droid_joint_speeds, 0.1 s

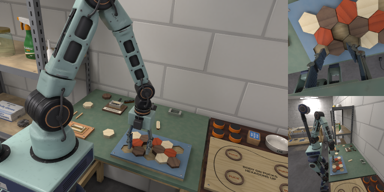R joints 23 23 -18 136 18 23 -57, 281 -209 37, 0 0 -100, 1 -100 0, 70. Torso joints 405. Base. Camera -383 -426 657, 84 27 -47, 35 -93 8

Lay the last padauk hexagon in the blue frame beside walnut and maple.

[-0.60, -0.34, -0.27, 0.12, -0.21, 0.21, 0.78, 0.48, 0.000, 0.000, 0.000, 0.00]
